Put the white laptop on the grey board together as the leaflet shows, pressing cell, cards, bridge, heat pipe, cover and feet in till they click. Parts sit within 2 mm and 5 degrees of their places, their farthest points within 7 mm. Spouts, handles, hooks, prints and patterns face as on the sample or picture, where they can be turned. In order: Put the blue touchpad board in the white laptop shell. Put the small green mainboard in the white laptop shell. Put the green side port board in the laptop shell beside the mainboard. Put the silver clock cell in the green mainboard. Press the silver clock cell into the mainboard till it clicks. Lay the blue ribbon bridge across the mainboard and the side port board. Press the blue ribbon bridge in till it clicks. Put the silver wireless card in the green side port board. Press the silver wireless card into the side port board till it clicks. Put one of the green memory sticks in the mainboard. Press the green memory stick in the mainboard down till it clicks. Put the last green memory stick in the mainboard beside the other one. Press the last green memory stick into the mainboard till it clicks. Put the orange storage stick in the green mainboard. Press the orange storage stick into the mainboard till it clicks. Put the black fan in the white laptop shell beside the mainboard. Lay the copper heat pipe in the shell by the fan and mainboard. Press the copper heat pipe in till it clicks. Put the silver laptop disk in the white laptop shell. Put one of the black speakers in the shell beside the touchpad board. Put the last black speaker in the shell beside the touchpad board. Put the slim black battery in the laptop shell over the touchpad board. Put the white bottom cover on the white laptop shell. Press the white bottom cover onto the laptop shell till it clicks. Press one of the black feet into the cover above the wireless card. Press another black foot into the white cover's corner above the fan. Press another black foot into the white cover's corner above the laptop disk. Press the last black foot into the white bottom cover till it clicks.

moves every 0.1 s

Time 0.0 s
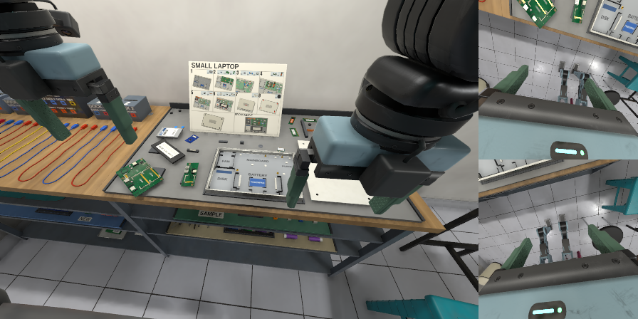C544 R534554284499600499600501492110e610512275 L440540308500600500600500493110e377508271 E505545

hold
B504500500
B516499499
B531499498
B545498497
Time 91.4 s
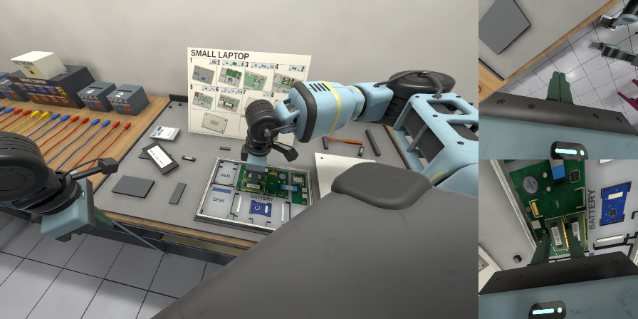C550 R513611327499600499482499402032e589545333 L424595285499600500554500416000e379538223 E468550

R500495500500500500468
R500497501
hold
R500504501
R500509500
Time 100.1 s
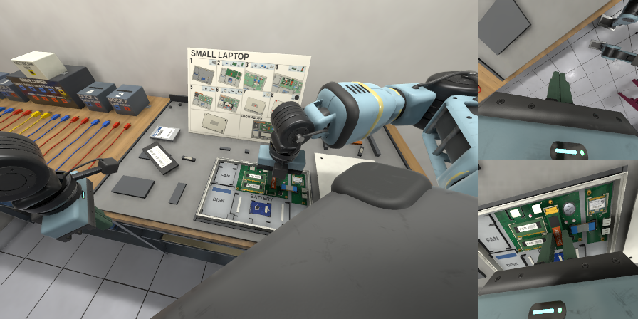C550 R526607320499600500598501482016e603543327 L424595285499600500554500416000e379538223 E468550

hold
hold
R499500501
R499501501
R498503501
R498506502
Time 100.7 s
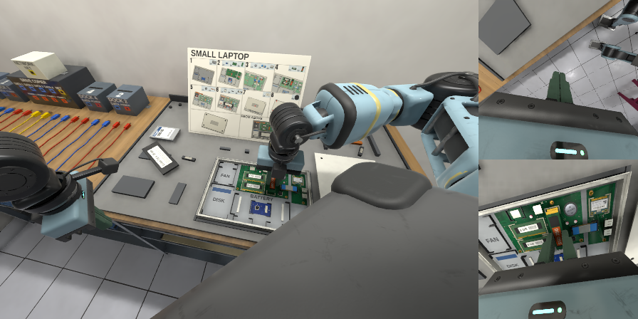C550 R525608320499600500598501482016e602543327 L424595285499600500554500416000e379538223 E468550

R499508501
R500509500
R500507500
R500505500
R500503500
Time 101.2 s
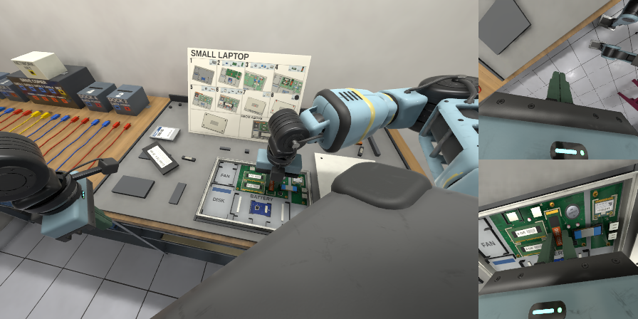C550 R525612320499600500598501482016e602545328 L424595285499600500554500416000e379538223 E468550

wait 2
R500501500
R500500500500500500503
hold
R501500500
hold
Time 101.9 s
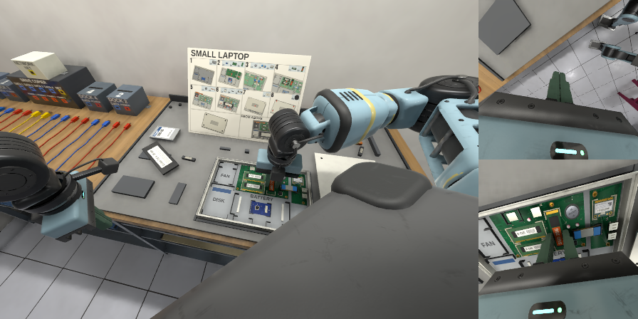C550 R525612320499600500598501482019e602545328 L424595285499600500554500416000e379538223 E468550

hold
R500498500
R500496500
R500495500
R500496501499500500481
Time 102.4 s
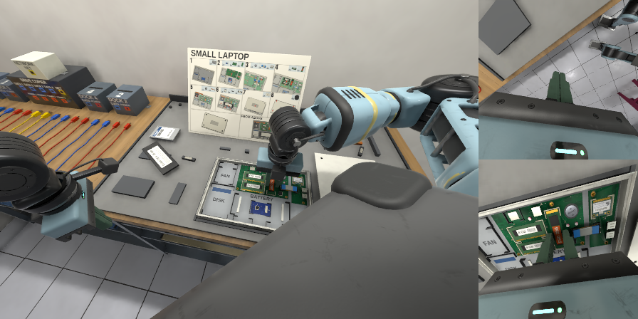C550 R525610320499600500598501482017e602545327 L424595285499600500554500416000e379538223 E468550

R500498504
R501500506500500499500
R501503504
R500506502
R500510501
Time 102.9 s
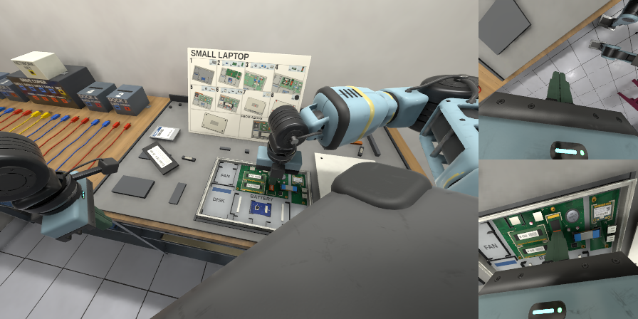C550 R526611322500600499598500482000e602545328 L424595285499600500554500416000e379538223 E468550

R500513500
R500516500e498503501
R500518500e498504501
R500519500e498506501
Re498506501
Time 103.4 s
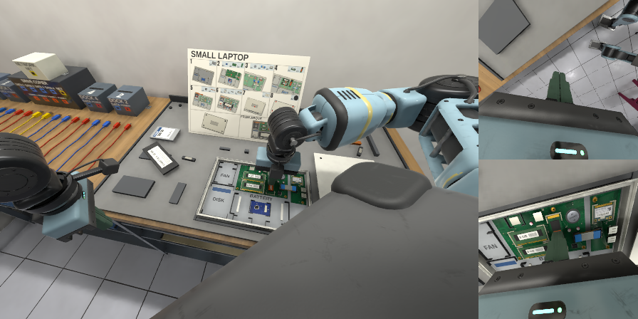C550 R525612323499600500598501482000e602545329 L423595286499600500554500416000e379538224 E468550

hold
hold
R500513500
R500506500
R500490500
R500475500
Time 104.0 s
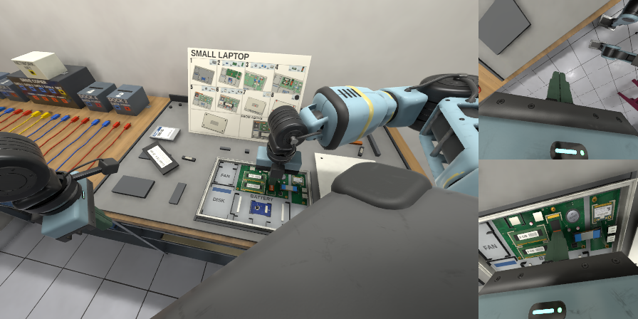C550 R526611322500600499598500482000e602544328 L424595285499600500554500416000e379538223 E468550

R500472500
R501481499
R500492500
R500498500
hold
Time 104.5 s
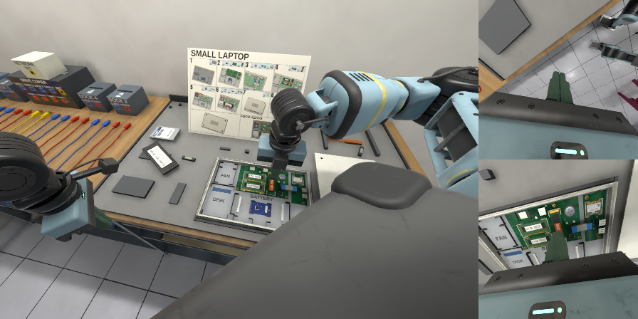C550 R526602322500600499598500482000e603541327 L424595285499600500554500416000e379538223 E468550

R500500500
B500500499
B500501493
B501502482
B502503468
B502505455
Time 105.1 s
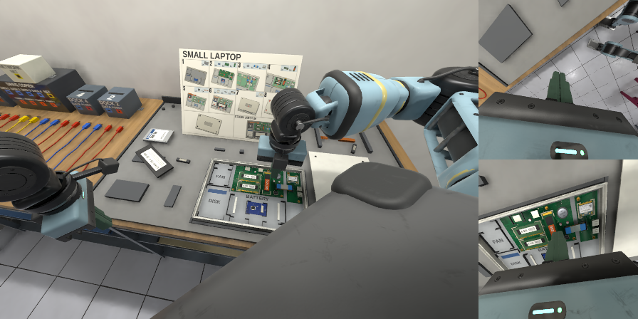C550 R526602322500600499598500482000e603541327 L424595285499600500554500416000e379538223 E468550

B503506445
B503507437
B503507431
B504508426
B504508424
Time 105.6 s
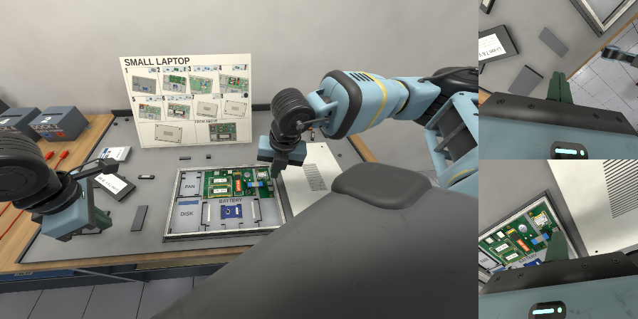C550 R526602322499600499598500482000e603541327 L423595285499600500554500416000e379538223 E468550

B504508425
B504507430
B503507436
B503506444
B502505454
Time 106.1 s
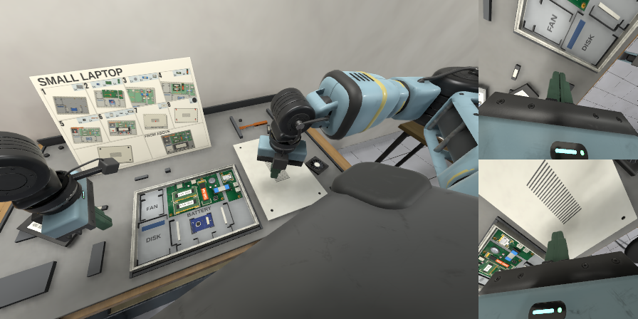C550 R526602322499600499598500482000e603541327 L424595285499600500554500416000e379538223 E468550

B502503466
B501502478
hold
hold
hold
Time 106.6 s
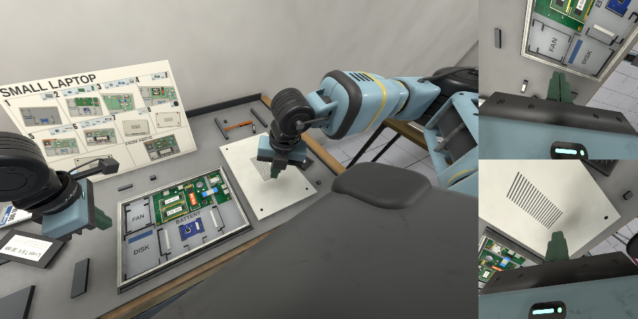C550 R526602322499600499598500482000e603541327 L424595285499600500554500416000e379538223 E468550

hold
hold
R503500502500502500540 L497500501500500500540
R507500506500505500540 L491500501500500500540
R518500514500511500540 L478501504500501500540
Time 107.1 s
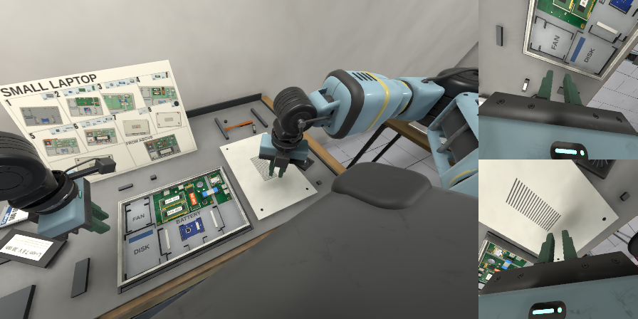C550 R528602324500600499597500477023e604541326 L421595286499600500554500416029e379538223 E468550

R530499522500518500540 L464501507500502500540
R540499531500524500537 L451501509500503500540
R546499536500528500500 L442501511500503500530
R544501534500528500500 L438502512500503500500
R538503530500524500500 L437502512500503501500e499498497
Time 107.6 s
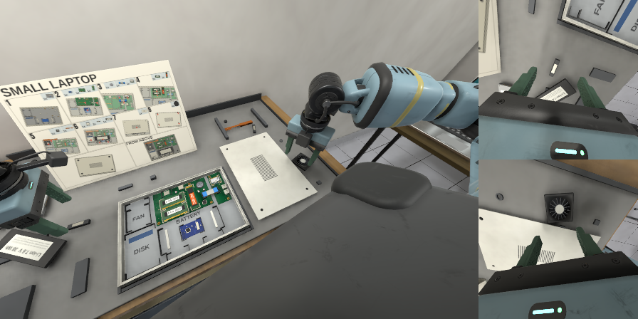C550 R549602342499600499576500435068e620541314 L392596291500600499550499413080e376540216 E468550

R527507521500517500500 L437502512500503501500
R516509512500509500500 L437501513501503501500
R506508505500504500500 L437502512500503500500
R501504501 L440502512500503500500
L451505510500502501500
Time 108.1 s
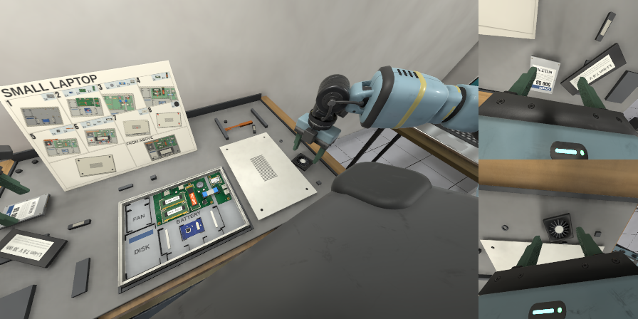C550 R556605346499600499567500426068e624541310 L359597297501600499545499411080e378541222 E468550

L464508508500502502500
L479509505
L491508503
L497505501
L500502501
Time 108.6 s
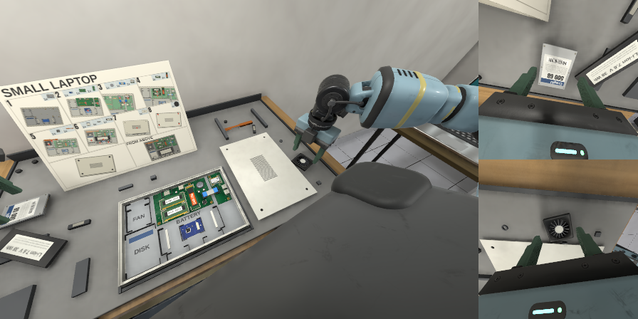C550 R555605346499600499567500426068e624541310 L351601298500600499544499410080e381543228 E468550

hold
hold
hold
L500500500
R500501500
R500502500
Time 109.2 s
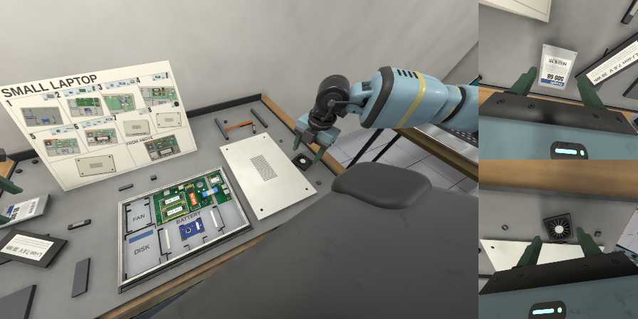C550 R555606346499600499567500426068e624541311 L351601298500600499544500410080e381543228 E468550

R501503500501500499500
R501508499
R501513499
R501515500
R501515500
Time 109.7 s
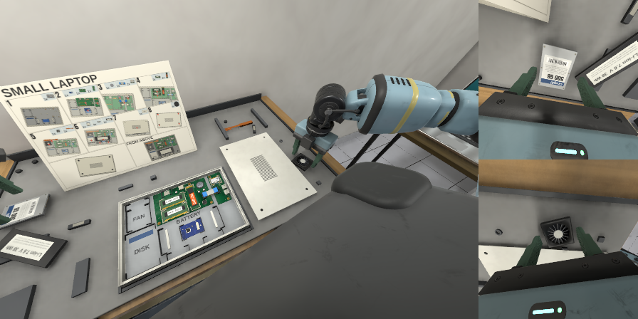C550 R556611346500600500567500426068e623542311 L351601298500600499544500410080e381543228 E468550

R500511500
R500506500
hold
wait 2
R500500500500500500486
hold
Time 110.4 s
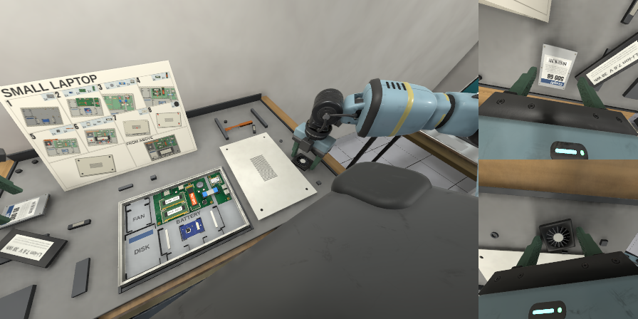C550 R556614346500600500568500426067e623543311 L351601298500600499544500410080e381543228 E468550

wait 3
R500500500500500500495
hold
hold
R500490500
R499480500
R496474498
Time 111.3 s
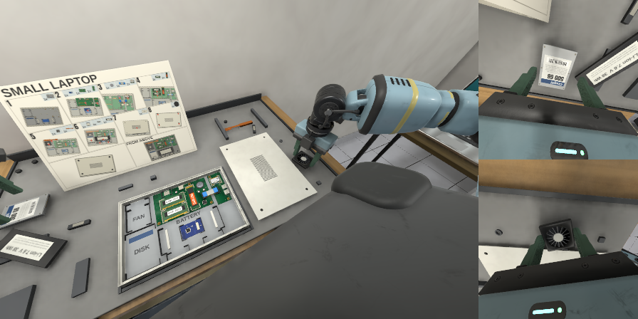C550 R556610346500600500567500426057e624542311 L351601298500600499544500410080e381543228 E468550

R490474495500501500500
R476483490500502500500
R463494486500503500500
R451499481500503500500e467499530
R443500478500503500500
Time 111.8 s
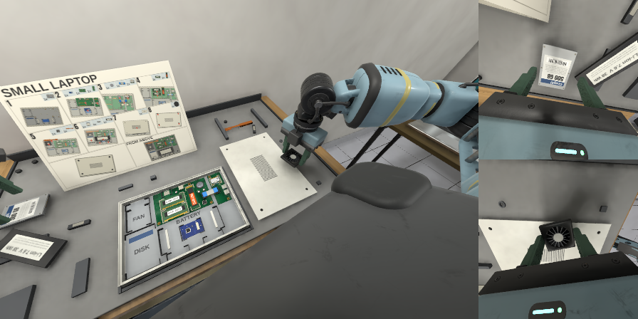C550 R540602340500600500565500424057e615541319 L351601298500600499544500410080e381543228 E468550

R440499476500504500500
R440500476500504500500
R441500476500504500500e442500528
R441500476500504500500 Le500497500
R440500476500504501500
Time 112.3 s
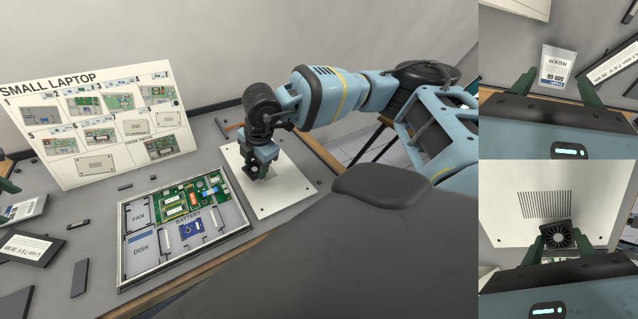C550 R508601326501600500559500419057e585541335 L351600298500600499544499410080e381542228 E468550

R440500476500504501500
R440500476500504501500
R440499476500504501500
R441500476500504500500
R441500476500504500500
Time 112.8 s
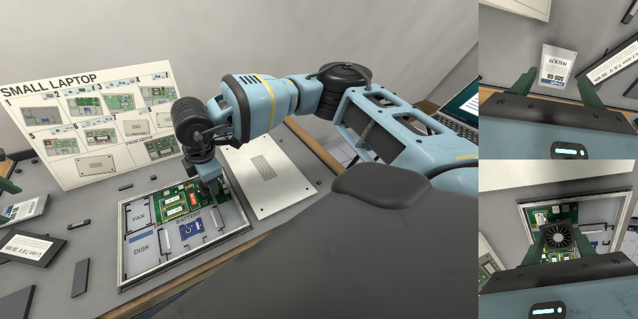C550 R476602313501600500552499415057e549543337 L351600298500600499544500410080e381542228 E468550

R440499476500504501500e438498485
R441499476500504501500
R441499476500504501500
R443500477500504501500
R449503480501503501500
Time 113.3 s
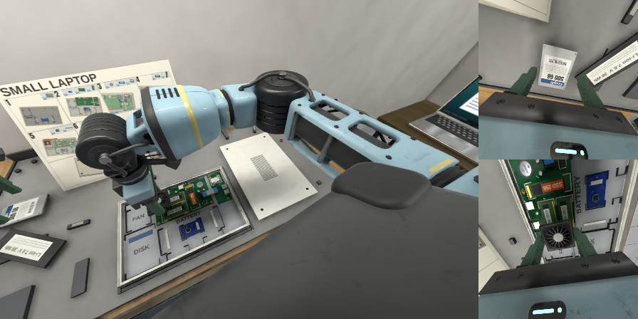C550 R444601299501600499545499411057e517543325 L351600298500600499544500410080e381542228 E468550

R459506484501502500500
R474509490500501500500
R487511496500501501500
R495508500
R499504501
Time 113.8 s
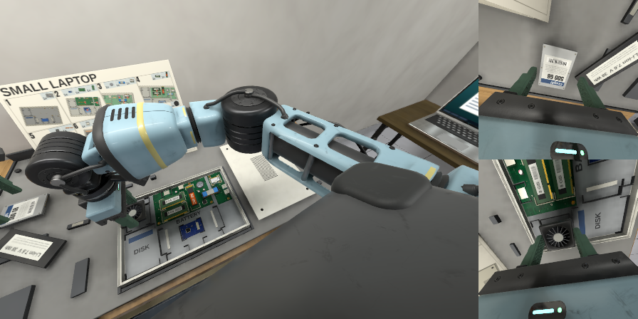C550 R431606294500600500543500410057e505546316 L351600298500600499544500410080e381542228 E468550

hold
hold
hold
R500501500
R499502500
R499505501
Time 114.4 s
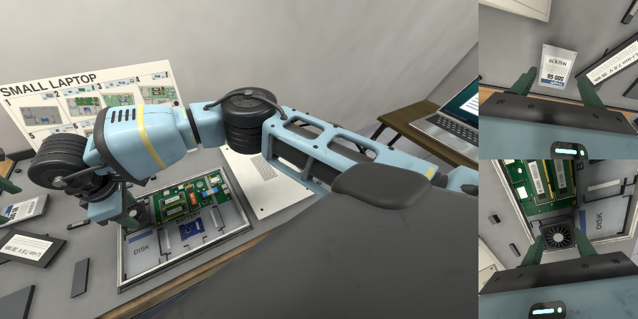C550 R431607294500600500543500410057e505546316 L351600298500600499544500410080e381542228 E468550

R499508501
R500511501
R500511500
R500510500
R499507500
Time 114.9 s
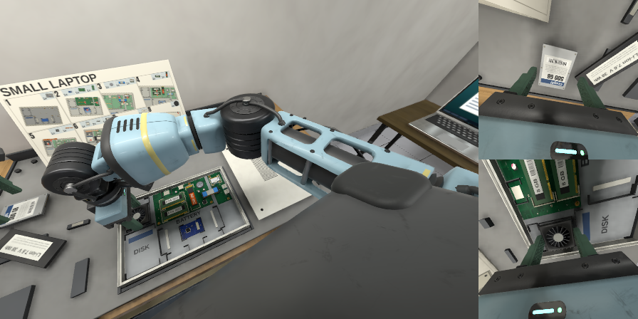C550 R431612295500600500543500410057e505549316 L351600298500600499544500410080e381542228 E468550

R500504500
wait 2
R500502500
R500501500500500500510
R500501500500500500505
hold
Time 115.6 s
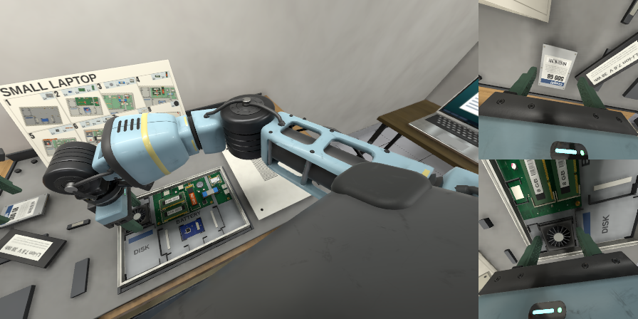C550 R431612295500600499543499410067e505549315 L351600298500600499544500410080e381542228 E468550

R500501500501500500500
R499499501
R500489501
R501478501500501500500
R504475505500505500500
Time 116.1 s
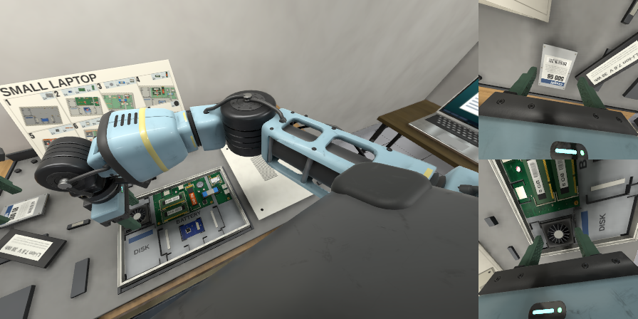C550 R431607295501600499542499409062e505547316 L351600298500600499544500410080e381542228 E468550

R508479512500511500460
R516489524500521500460
R522496535501531501463
R527500543501537500500
R530500546500541500500
